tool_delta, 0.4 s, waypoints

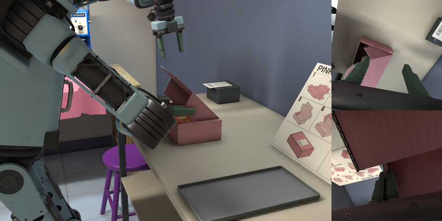R 77 379 1081, 97 10 23, -22 -8 97, 2. L 23 227 1325, 17 98 4, 86 -17 48, 67. Base. Camera 494, 0 33 94, 100 1 0

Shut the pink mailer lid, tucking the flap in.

R500500500500500500498 L396475505518503522503 B500500500
